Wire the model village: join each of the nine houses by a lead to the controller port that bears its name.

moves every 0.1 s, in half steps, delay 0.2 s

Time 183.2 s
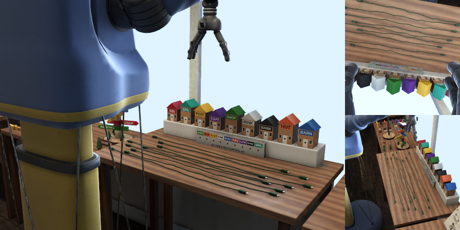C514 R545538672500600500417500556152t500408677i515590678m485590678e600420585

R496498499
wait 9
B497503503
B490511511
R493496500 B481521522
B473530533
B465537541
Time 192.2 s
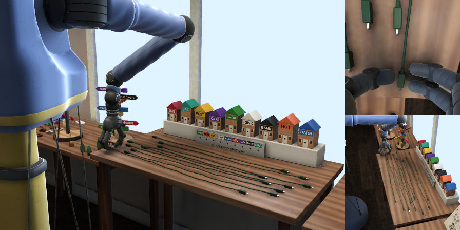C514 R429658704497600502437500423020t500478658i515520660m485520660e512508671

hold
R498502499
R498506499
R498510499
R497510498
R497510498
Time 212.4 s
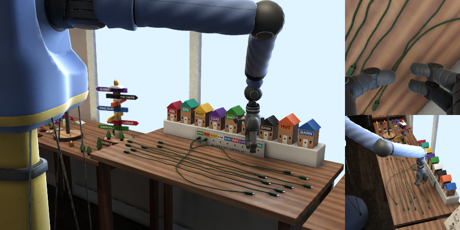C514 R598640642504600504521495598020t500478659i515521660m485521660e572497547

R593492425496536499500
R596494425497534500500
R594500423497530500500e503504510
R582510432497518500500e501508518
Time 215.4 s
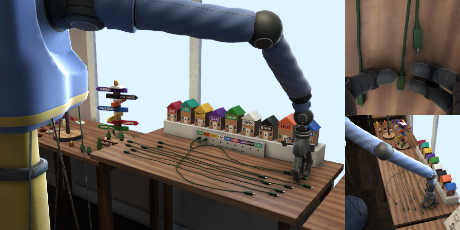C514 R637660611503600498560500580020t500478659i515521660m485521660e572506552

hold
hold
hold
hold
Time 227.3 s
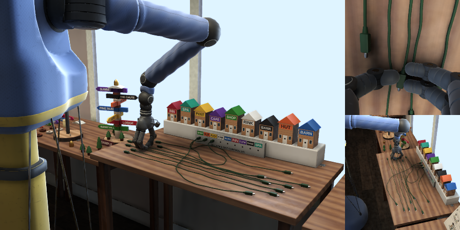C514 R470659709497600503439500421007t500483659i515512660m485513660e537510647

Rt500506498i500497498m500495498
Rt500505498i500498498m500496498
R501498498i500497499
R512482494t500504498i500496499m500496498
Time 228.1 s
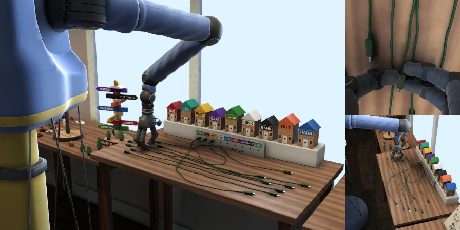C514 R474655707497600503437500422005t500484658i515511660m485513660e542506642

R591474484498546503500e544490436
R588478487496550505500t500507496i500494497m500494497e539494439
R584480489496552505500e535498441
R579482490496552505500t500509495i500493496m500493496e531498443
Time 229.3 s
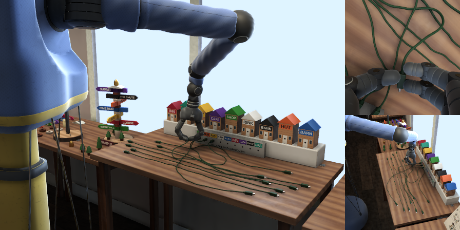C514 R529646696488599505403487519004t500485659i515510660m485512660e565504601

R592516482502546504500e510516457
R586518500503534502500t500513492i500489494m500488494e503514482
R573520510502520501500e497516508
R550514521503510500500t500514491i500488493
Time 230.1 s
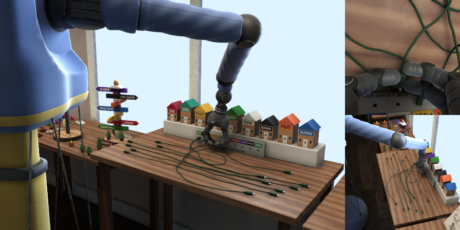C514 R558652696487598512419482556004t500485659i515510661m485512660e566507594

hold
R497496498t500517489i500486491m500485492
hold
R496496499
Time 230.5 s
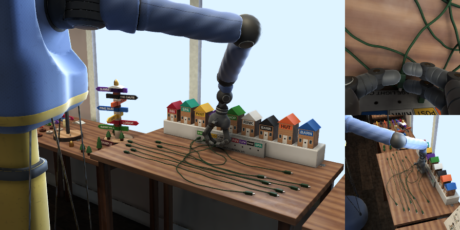C514 R558652697487598513419482556003t500485659i515510661m485512660e566508594

hold
hold
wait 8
R505492506
R512490514
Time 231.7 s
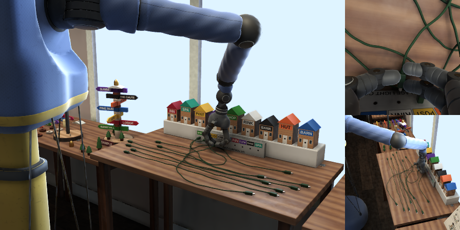C514 R558652697487598513419482556003t500485659i515510661m485512660e566508594

R512492517
R509496515
R507496513
R505496509500500497500
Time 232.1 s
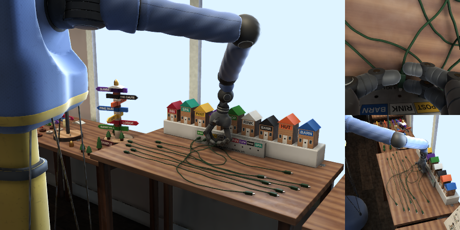C514 R561652700487598513419482556003t500485659i515510661m485512660e566508597

R507496510
R509496512
R510494513
R510494513
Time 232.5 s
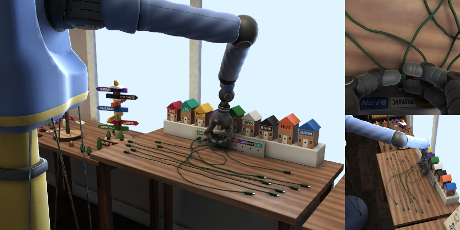C514 R562652702488599512419483556003t500485659i515510661m485512660e565508599

R509496515
hold
hold
hold
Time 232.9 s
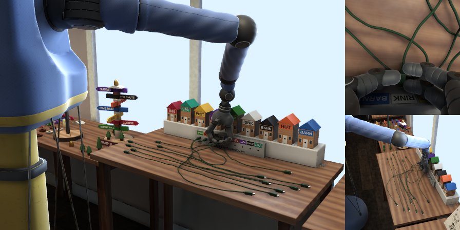C514 R563651703488599512419483556003t500486659i515510661m485513661e564509601

R500496503
R497496500t500511492i500492493m500490494
Rt500501497i500502497m500500497
R497496500t500493500i500510499m500507499
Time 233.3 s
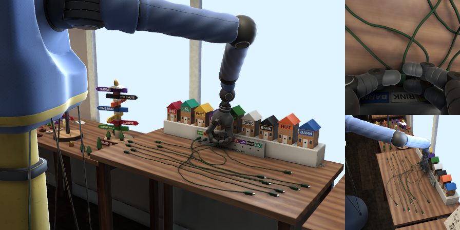C514 R563652703488599512419483556003t500486659i515510661m485513661e564509600

Rt500492501i500511500m500508500
R495492496t500492502m500508501
R490474490t500497500m500506501
R480458480i500501500m500503501e509480479
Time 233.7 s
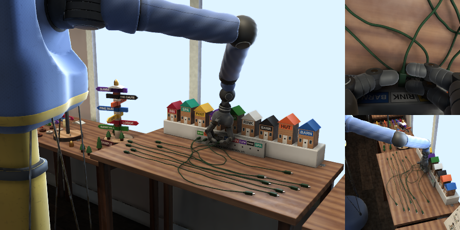C514 R563652704488599512419483556017t500479659i515519660m485519659e565508600

R459452458500494500500m500499500e514474465
R435458443500486500500e515478454
R412472447500476500500e510484467
R396484465497466500500
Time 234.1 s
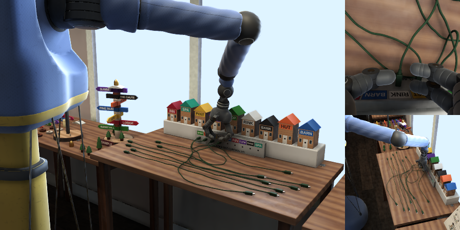C514 R557644697488599512417483553022t500477658i515521660m485522660e568503591

R388494495497460500500
R389498520498458499500
R394500532498456499500
R398498538498454499500e473500585
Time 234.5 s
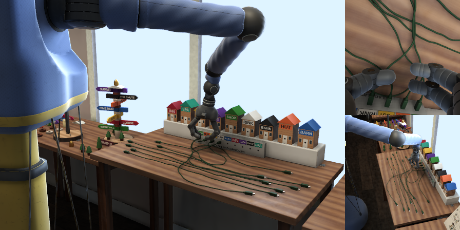C514 R539641692486599509408484535021t500477658i515521660m485521660e568502592

R400498539498454499500
R401498540500454497500
R403500541500454497500
R405500545500452497500e455500591
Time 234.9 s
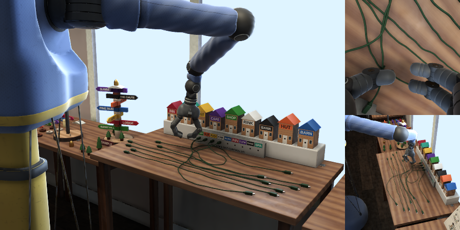C514 R515642701486599503401486498021t500477658i515521660m485521660e560502613

R406500547501452498500e450498595
R405500545501454498500e445500594
R403500547501456498500
R403502547501456498500
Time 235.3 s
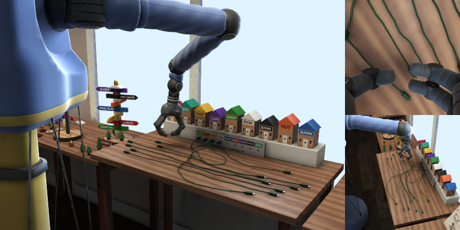C514 R497643709487599499406488468021t500477658i515521660m485521660e553502628

R402504548502456497500
R398506550502458497500e422504592
R397510552501462498500e416506589
R398516550503468500500e416514579
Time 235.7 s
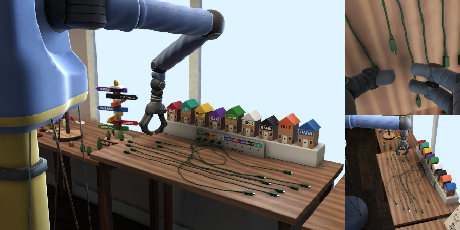C514 R477644719489599496422489438021t500477658i515521660m485521660e539503647

R412526543503480500500
R429532534501490498500
R455536519
R478528509
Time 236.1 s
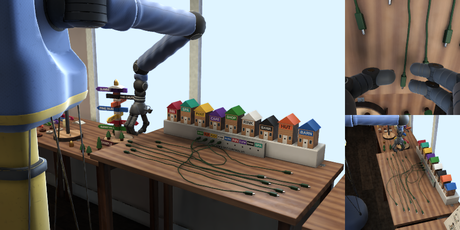C514 R454649731492599494439490422021t500477658i515521660m485521660e518506666

R494516501
hold
R498496499
hold
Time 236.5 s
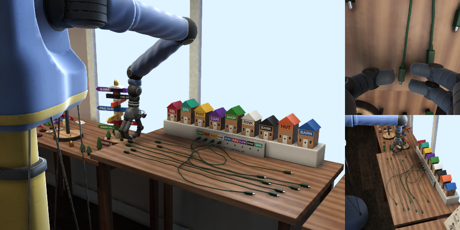C514 R450655733492599494439490421021t500477658i515521660m485521660e515510668

R496498499
R495506496502504501500
R495514494503508500500
R496516495
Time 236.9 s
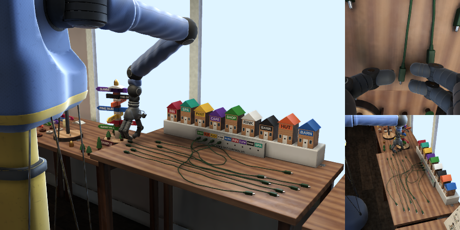C514 R450655733492600494439491421021t500477658i515521660m485521660e515510668

R497514498
R497512498
R497508498
R497502500
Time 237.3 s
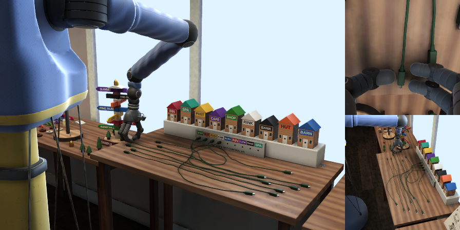C514 R449658733492600496437491423021t500477658i515521660m485521660e515513667

hold
R498498499
hold
hold
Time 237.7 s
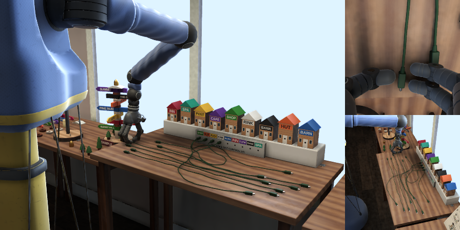C514 R449660733492600496437491423021t500477658i515521660m485521660e515514667

hold
hold
R498498499i500499500
hold
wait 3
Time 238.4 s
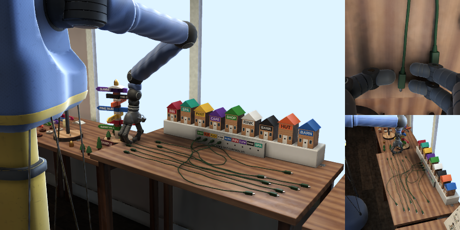C514 R449660733492600496437491423021t500477658i515520660m485521660e515514667

Rt500505500i500495500m500495500
hold
Ri500495500m500495500
Rt500503500i500495500m500495500
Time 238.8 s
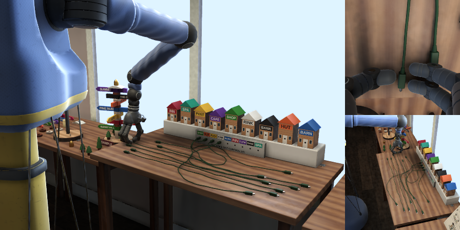C514 R449659733492600495437491423014t500481658i515517660m485518660e515514667

Rt500503500i500496500m500495500
Rt500503500i500496500m500495500
Rt500498500i500496500m500501500
Ri500496500
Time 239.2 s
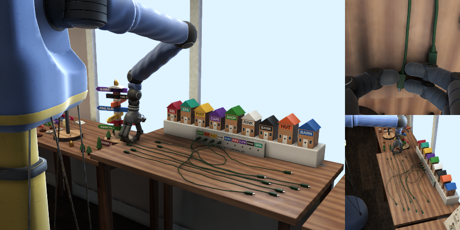C514 R450659733492600496437491423007t500484659i515512660m485513660e515514667

Rt500503498i500498499m500496498
Rt500511495i500495496m500491496
Rt500515492i500491494m500487494
R500494497t500514492
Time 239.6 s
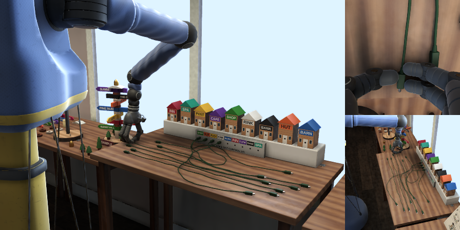C514 R450660733492600496437491423005t500484658i515510659m485513660e515514667

R513480490t500514492m500487494
R532466482500502500500i500490495
R562460472499508502500t500515491e555470461
R586464460499516502500i500489494m500486493e570472445
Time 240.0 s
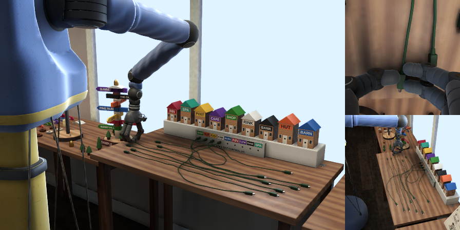C514 R453656731492600496436492423004t500485658i515510659m485512660e519511665

R604468456499528502500t500516490i500488493e578480431
R608476454497538500500t500517490m500485492
R608480457496544502500
R604482459498546503500
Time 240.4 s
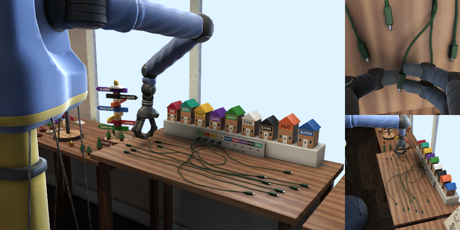C514 R474650722490599497423490437004t500485658i515510659m485512660e536506651

R602482462498546503500e562498416
R600484461498548503500e555498419
R599486460499550502500e550498422
R598492454499550502500
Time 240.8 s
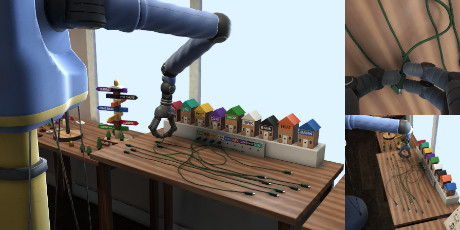C514 R497647714487599499406487468004t500485659i515510659m485512660e550505632

R595492452499550502500
R596494447498550503500
R594496446499548502500e536502414
R595500445500548503500e533498414
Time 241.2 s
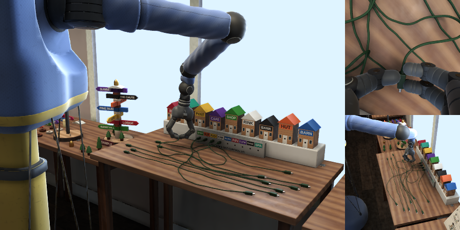C514 R518646704485599504401485505004t500485659i515510659m485512660e560505612

R595504445500546503500
R600506446500544503500
R605510452502542501500
R609516460502538501500e512506449
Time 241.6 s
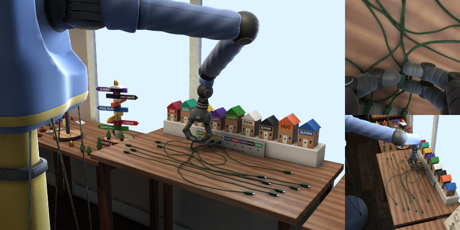C514 R539647693485599508409483538004t500485659i515510659m485512660e567505594

R601520477500526500500
R585516497500512500500
R558514509500504500500
R536506515
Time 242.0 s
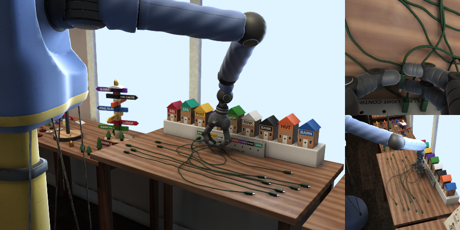C514 R561651688486598511419482555004t500485659i515510659m485512660e568506587

R516500512
hold
hold
hold
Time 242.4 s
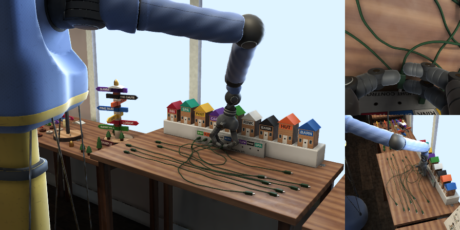C514 R567653690486598512419482556004t500485659i515510659m485512660e568508589

R498496499501500498500
hold
R500496503498500499500
R507494513498498499500
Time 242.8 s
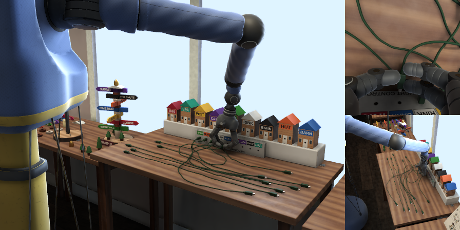C514 R567653690487598512419482556004t500485659i515510659m485512660e568507589

R510494520497496500500
R509494517
R507496513
R508496509
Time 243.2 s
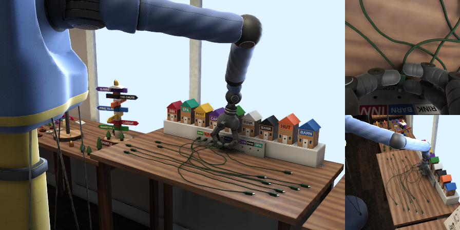C514 R569652694486598510418483555004t500485659i515510659m485512660e566508593

R508496509
R507496510
R507496513
R511494516
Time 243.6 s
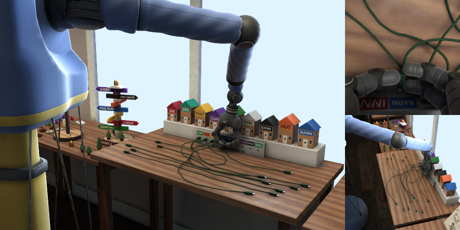C514 R571652696486598510418483555004t500485659i515510659m485512660e566508596

R509494515501500498500
R507496510
hold
hold
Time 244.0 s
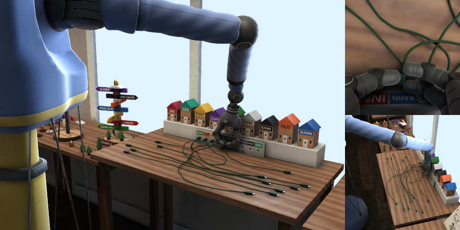C514 R571652697486599510418483554004t500485659i515510660m485513660e565509597

R502494504t500514491i500489494m500486493
R500494500t500506495i500497497m500495496
Rt500496500i500507500m500504499
Rt500493500i500510501m500508500
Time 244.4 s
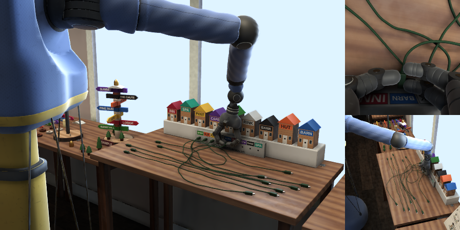C514 R571652697486599510418483554004t500485659i515510660m485513660e565509597

R499494502t500492501i500511501m500508500
R496490499t500495500i500506500m500507500
R489474491t500499500i500502500m500505500e502486497
R481458478500502500500m500503500
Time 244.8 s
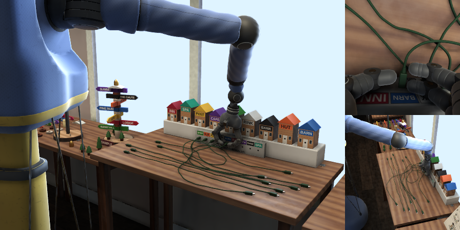C514 R572652697486599510418483554021t500478659i515521660m485521660e566508597

R466454449500508500500m500500501
R457460419498516499500m500498500
R464472396498526499500
R480484389500534500500
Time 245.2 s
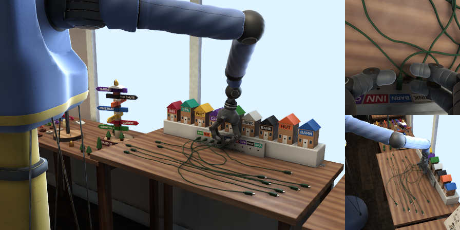C514 R566644687488599511421484559021t500478659i515521660m485522660e569503583

R499494386500540500500m500499500e512488393
R512496389498544499500e506486396
R520498392497546500500e502488403
R523498394497548500500
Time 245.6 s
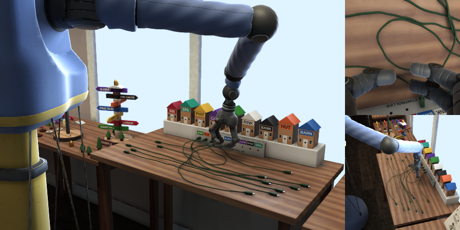C514 R565642664493599514441485579020t500478659i515521660m485521660e572500559

R525500395498548499500
R525500398498548499500
R527498399497548500500
R528498401496550499500
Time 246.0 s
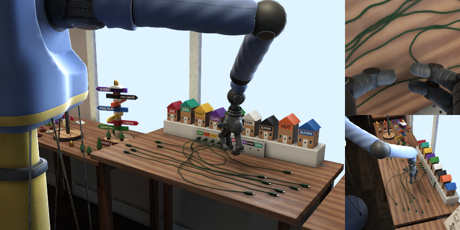C514 R571643641499599514473486595020t500478659i515521660m485521660e571497539

R527500399497548498500
R528500401498548499500
R531500398497548500500
R531500398497546500500
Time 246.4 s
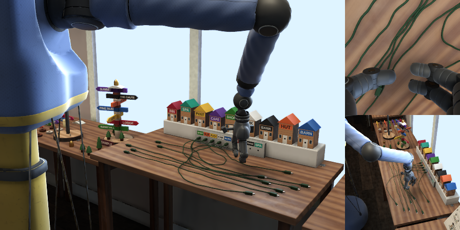C514 R578643620504599512509488599020t500478659i515521660m485521660e568493522

R533502394497544500500
R534506393497544500500
R537510392497542500500
R537514392497536500500
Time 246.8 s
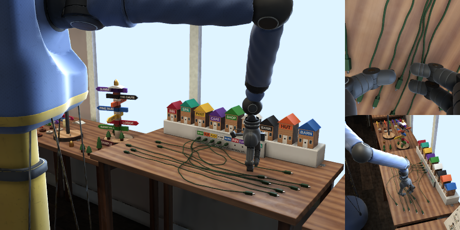C514 R586644597507599508542490590020t500478659i515521660m485521660e564488509

R533522407498522499500e484502458
R527530422498510499500e491512473
R517532452
R507528475
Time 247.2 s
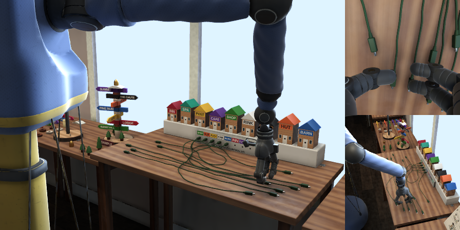C514 R593649579508600505557491582020t500478659i515521660m485521660e561486501

R499518494
R498504499
hold
hold
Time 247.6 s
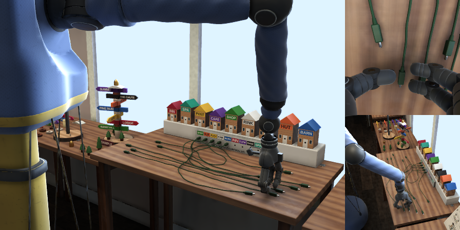C514 R595655575508600505558491581020t500478659i515521660m485521660e561487501

hold
hold
R502504497500504500500
R508510496500506500500
